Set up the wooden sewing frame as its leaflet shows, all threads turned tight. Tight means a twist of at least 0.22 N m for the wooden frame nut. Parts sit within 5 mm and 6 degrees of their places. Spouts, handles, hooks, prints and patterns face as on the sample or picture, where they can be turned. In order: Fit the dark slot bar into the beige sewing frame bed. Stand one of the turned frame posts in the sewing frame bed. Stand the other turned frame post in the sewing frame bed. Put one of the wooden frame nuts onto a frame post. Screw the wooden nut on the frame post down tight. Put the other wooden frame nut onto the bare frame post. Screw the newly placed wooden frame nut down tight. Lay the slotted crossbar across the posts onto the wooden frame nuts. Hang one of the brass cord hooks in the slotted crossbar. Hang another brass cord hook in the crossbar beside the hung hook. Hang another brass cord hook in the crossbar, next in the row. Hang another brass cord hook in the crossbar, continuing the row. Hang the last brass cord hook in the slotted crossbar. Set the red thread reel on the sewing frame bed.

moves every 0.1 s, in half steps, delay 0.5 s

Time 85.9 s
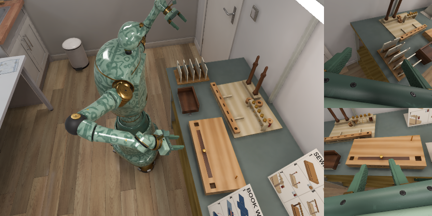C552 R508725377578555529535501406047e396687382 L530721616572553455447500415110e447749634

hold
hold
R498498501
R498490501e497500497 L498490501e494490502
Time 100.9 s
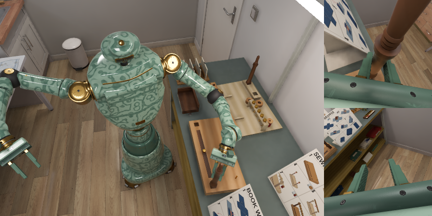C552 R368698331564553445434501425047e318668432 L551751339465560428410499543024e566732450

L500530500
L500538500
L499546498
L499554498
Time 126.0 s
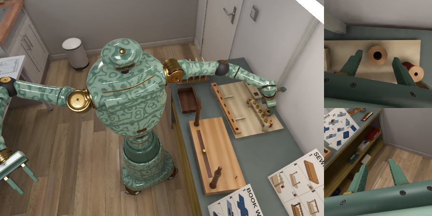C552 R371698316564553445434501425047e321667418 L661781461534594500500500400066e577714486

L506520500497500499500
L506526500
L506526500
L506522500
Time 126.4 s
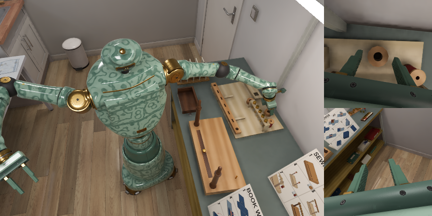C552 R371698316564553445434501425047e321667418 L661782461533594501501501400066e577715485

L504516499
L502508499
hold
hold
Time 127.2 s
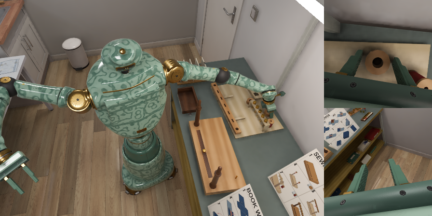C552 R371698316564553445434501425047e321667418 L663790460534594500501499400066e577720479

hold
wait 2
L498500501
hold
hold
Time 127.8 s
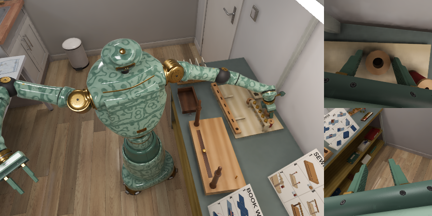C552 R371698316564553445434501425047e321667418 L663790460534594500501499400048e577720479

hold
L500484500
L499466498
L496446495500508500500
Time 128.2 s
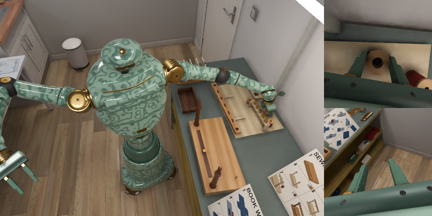C552 R371698316564553445434501425047e321667418 L663790460534594500501499400047e577720479

L489432489500516500500
L477424474500522500500e495460547
L465422460501528502500e491470542
L454426447501534502500e487476539
L445430436500536500500
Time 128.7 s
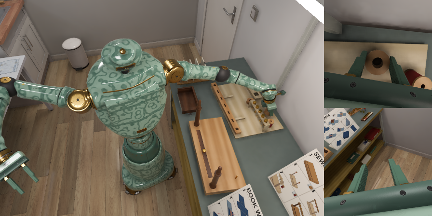C552 R371698316564553445434501425047e321667418 L663785460534594500500500400047e578715484

L439438431498534501500
L437444430499534503500
L437448430501536502500
L436450428500536500500
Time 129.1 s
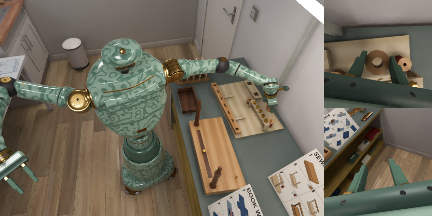C552 R371698316564553445434501425047e321667418 L657768453534594494481500402047e576708493

L436448428498536501500
L434448429499536503500
L434448429501534502500
L436448428500534500500
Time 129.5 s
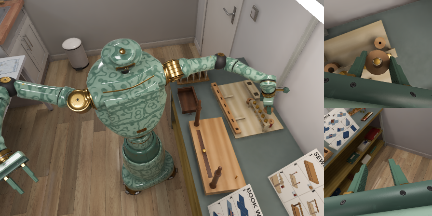C552 R371698316564553445434501425047e321667418 L642754436530594485453501412047e575707496

L435448426498536501500
L433450427499536503500
L433452427499536503500
L432456425498536501500
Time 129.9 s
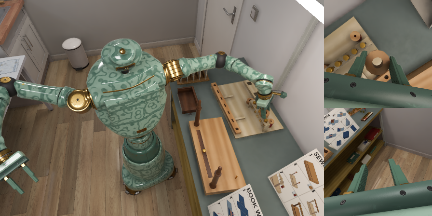C552 R371698316564553445434501425047e321667418 L629744423525594478434500425047e577702494

L431462426498536501500
L428466425498534501500
L429470422498534501500
L429474422498536501500
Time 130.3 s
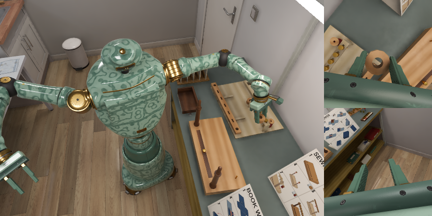C552 R371698316564553445434501425047e321667418 L613732405517594472414500448047e580693487

L427476421498536501500
L427478421498536501500e497456431
L427480421498536501500e493464428
L429480422498534501500e488464425
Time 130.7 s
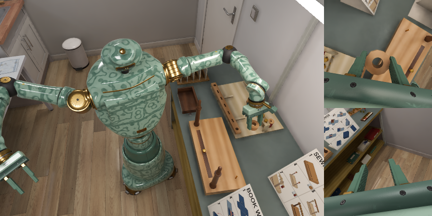C552 R371698316564553445434501425047e321667418 L597725388509594468404500473047e582679477

L427478423498534501500e485470422
L427478421498536501500
L427480421498536501500
L429482422498534501500
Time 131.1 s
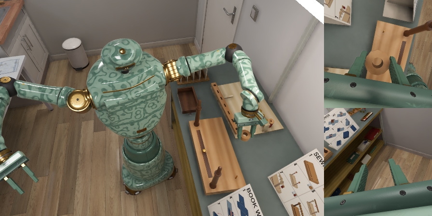C552 R370698316564553445434501425047e321667418 L583722373501594467400500496047e581669461

L436490428498532501500
L445500440496530501500
L465510460496522500500
L484516481497514499500
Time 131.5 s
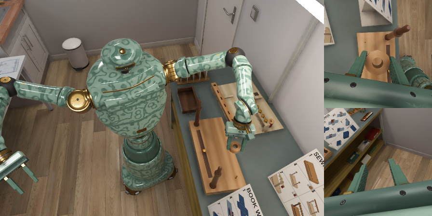C552 R371698316564553445434501425047e321667418 L564717354490595469404499526047e576662443

L495510493
L499502498
hold
hold
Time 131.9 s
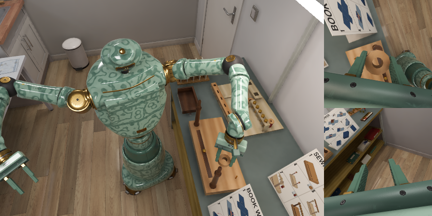C552 R370698316564553445434501425047e321667418 L553718342484594471411498545047e570661429

hold
hold
Le504510500
L501498502
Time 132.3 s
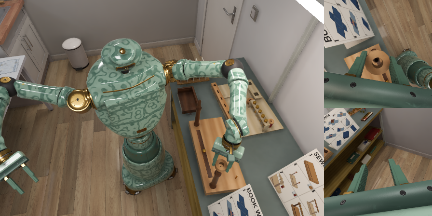C552 R370698316564553445434501425047e321667418 L551720340483594471413499549047e570662428

L503498501
hold
hold
hold
L499504503
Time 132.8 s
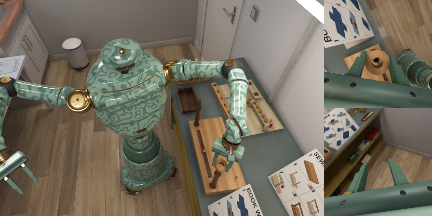C552 R371698316564553445434501425047e321667418 L551720340483594471413499549047e571663428

L499508503
L500508500
L500508500
L498512501
L499516503498500501500
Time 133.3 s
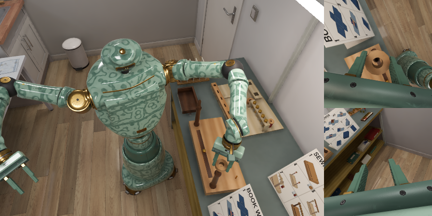C552 R371698316564553445434501425047e321667418 L552720341483594471413499549047e571663428

L501518502
L500520500
L500526500
L500530500
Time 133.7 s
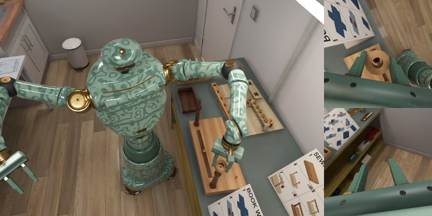C552 R371698316564553445434501425047e321667418 L551722341483594471413499549047e571664428

L501530502
L501526502
L500520500
L498516501
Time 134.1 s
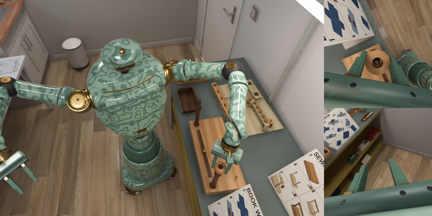C552 R371698316564553445434501425047e321667418 L551727341482594470413499549047e572666428

hold
hold
hold
hold
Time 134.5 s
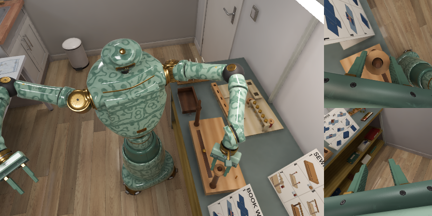C552 R371698316564553445434501425047e321667418 L552733341483594470413499549047e572669428

L499506503
L498502501500500500518
L498500501
hold
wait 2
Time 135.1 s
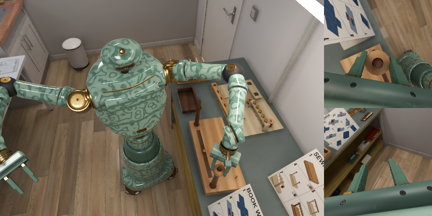C552 R370698317564553445434501425047e321667418 L551733341483594469413500549047e573668428

L501500502504500499500
L501500504509500496500
L501500504514500492500
L501500504519500488500
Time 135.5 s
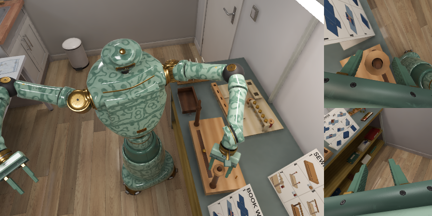C552 R370698316564553445434501425047e321667418 L551733341483594469413500549065e572668428

L502500506523500487500e471488460
L502500506525502486500e479510461
L503502507523500487500e490536463
L504504509518500491500e500544478
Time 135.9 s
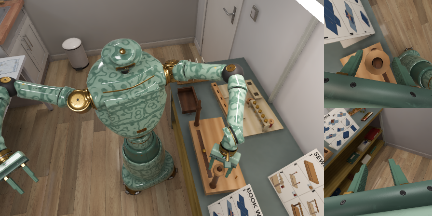C552 R371698316564553445434501425047e321667418 L551733341486596476413499549065e570667425

L503502507509500495500e503528490
L501500504504492499500
L498498501503456501500
L498498501501418502500
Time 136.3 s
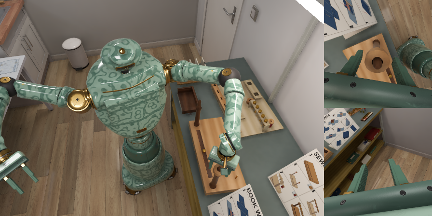C552 R370698316564553445434501425047e321667418 L552733342496600493413500549065e566669417

L500500500501402502500
L501500502501398504500
L500498500501398504500
L500498500501398504500
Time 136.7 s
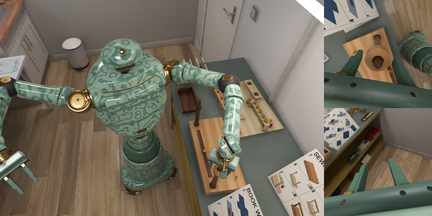C552 R370698316564553445434501425047e321667418 L552733343498600498404499528065e566672415

L498500501501398504500e503506501
L501500502501398504500
L501500502501398504500
L500500500501398504500
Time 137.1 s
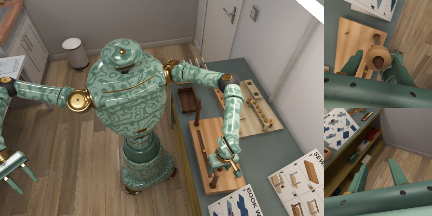C552 R371698316564553445434501425047e321667418 L552733343498600497408497461065e566672416

L500500500501398504500
L500498500503398503500
L501498502503398503500
L499500503501398504500
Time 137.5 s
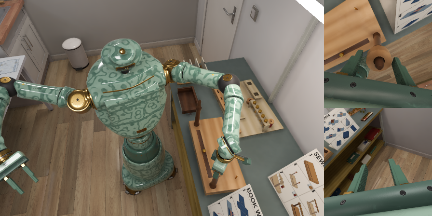C552 R371698316564553445434501425047e321667418 L552733343498600497463496407065e566672416

L498500501501398504500e503506501
L500498500501404504500
L500500500501440502500
hold
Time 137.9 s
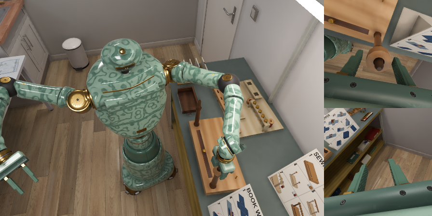C552 R371698316564553445434501425047e321667418 L552733343498600497548499412065e566672415

hold
L501498502
hold
L500500500500500500500
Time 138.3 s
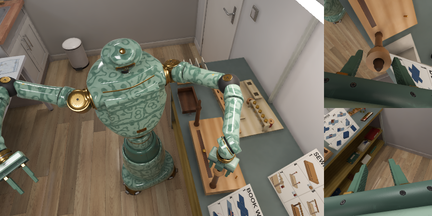C552 R371698316564553445434501425047e321667418 L552733343498600497587501450065e566672416

L500500500500500500473
hold
hold
hold
L500498500500508500490
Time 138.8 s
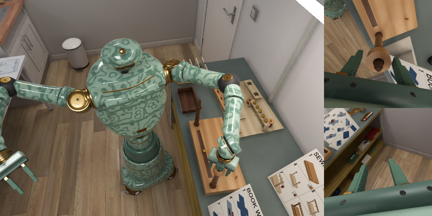C552 R371698316564553445434501425047e321667418 L552733343498600497587501451065e566672416

L500500500499544498490
L498500501499584496500e501502502
L501502502497602497500
L502502499496606495500e503504503
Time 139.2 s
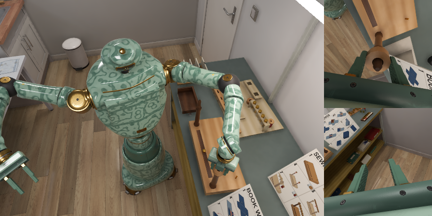C552 R371698316564553445434501425047e321667418 L552733343498600497587501451047e566672416

L502502499496606495500
L501504497494606496500e504502505
L501504497494606496500
L501504497495606498500e503502503
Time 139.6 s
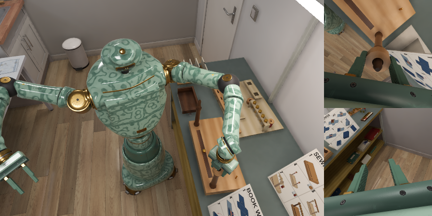C552 R370698316564553445434501425047e321668418 L552734343497600498550500413047e566672415

L501504497495606498500
L501504497494606500500e506504504
L499504498496606500500e507508506
L498502501497606499500e507510506
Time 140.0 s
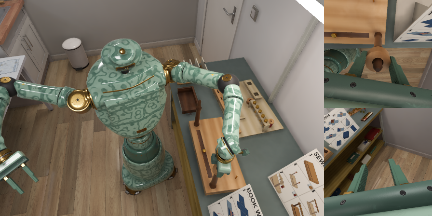C552 R370698317564553445434501425047e321667418 L552734343499600499462499408047e565672415

L498502501497604499500
L498502501497606499500e502502499
L498502501499606498500
L501502502499606496500e501500502
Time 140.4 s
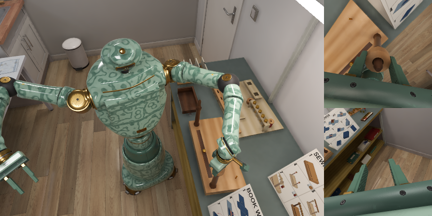C552 R371698316564553445434501425047e321667418 L553734343499600498411498455047e566672415

L501502502499606496500e503506501
L500502500499606496500
L502502499497604497500e501500502
L502502499496606495500e503504501
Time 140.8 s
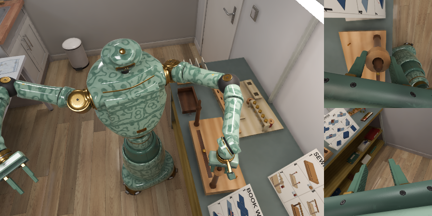C552 R370698316564553445434501425047e321667418 L552734343498600497406499534046e566672415

L501502497496606495500
L503502497494606496500e503502503
L503502497492606497500
L503502497492606497500e507504506
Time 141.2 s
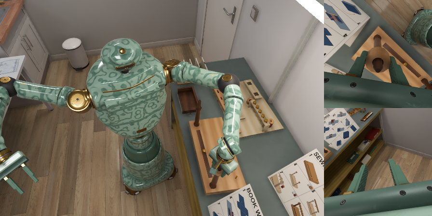C552 R370698317564553445434501425047e321667418 L552735343497600498469501595046e566672415

L500502496493606498500
L500502496493598498500e506504504
L500502496494560500500
L501502497494520502500
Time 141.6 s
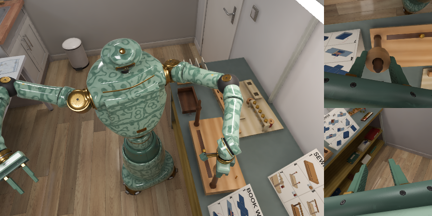C552 R371698317564553445434501425047e321667418 L553735344498600499548501588046e565672415

L499500498
L499502498496500501500
L499502496496500501519
hold
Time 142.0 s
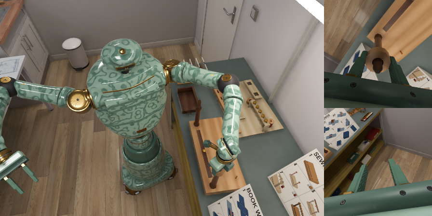C552 R370698316564553445434501425047e321667418 L553735343499600499587502549046e565672415

hold
hold
L501498502499492503500
L501498502499454503500
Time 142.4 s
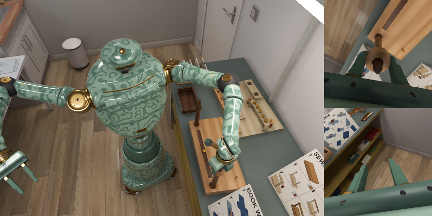C552 R370698316564553445434501425047e321667418 L553735343499600498588502548061e565672415

L500498500501414502500
L498498501501396504500e503506501
L498498501501394504500
L501500502501394504500
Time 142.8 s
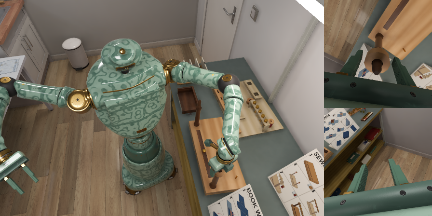C552 R371698316564553445434501425047e321667418 L553735343498600497584504554065e566672415

L501498502501392504500
L500498500501392504500
L500498500501394504500
L500500500501394504500
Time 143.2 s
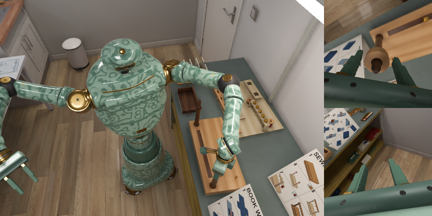C552 R371698316564553445434501425047e321667418 L553735343498600497522503598065e566673416

L500500500501392504500e502506499
L501498502501392504500
L499498503501394504500
L498500501501394504500
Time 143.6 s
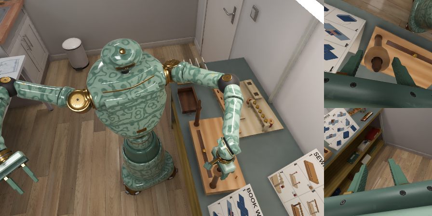C552 R370698316564553445434501425047e321667418 L553735343498600497452501588065e566672415

L500500500501392504500
L500498500501392504500
L500498500501394504500
L501498502501394504500e502504499
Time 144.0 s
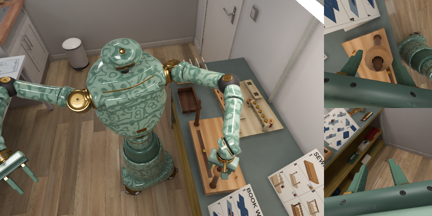C552 R371698316564553445434501425047e321667418 L553735343498600497403499524065e566672416

L501498502501392504500
L499500503501392504500
L498500501503394503500
L500498500503394503500
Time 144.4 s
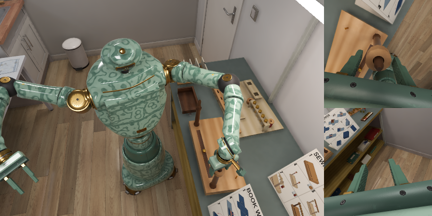C552 R371698316564553445434501425047e321667418 L553735343498600497416496445065e566672415

L500498500501392504500e503506501
L501498502501392504500
L501500502501394504500
L501500502501394504500
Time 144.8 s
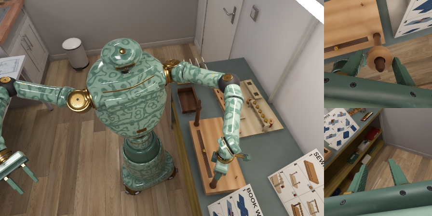C552 R371698316564553445434501425047e321667418 L553735343498600497483497401065e566672416

L499500503501392504500
L498498501501392504500
L500498500501400504500
L500498500501438502500
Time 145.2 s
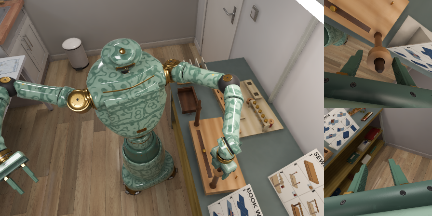C552 R371698316564553445434501425047e321667418 L553735343498600497568499427065e566673416

L500498500501480502500
hold
L499500503500500500473
hold
